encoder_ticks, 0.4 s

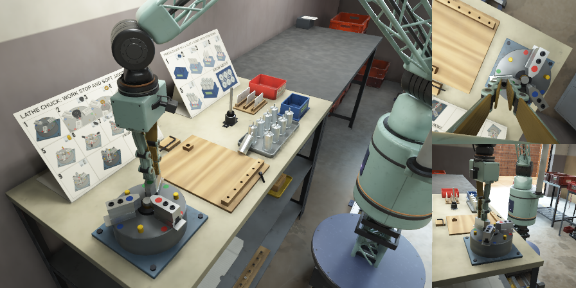R joints -51 45 81 0 55 -147, 594 699 155, 0 0 -100, -31 95 0, 16. Torso joints 92. Base. Camera 94 1133 701, 45 -67 -58, -83 -56 1
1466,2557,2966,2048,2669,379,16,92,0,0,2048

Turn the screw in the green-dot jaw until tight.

1466,2557,2966,2048,2669,380,0,92,0,0,2048
